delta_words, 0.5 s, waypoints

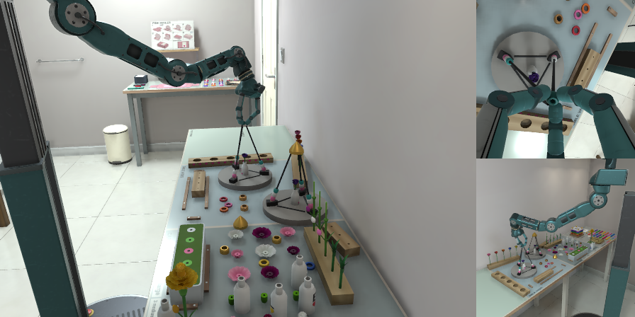R 8 373 1348, -20 94 -29, -98 -19 4, 12, tips 0 -16 152, 9 5 152, -14 8 153. Base. Camera 620, -1 36 93, 100 3 0

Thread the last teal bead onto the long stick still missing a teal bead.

R left 4 down 19 near 6 tipaway 1 tipright 1 close 12t500505498i498498499m506496498 B500500500
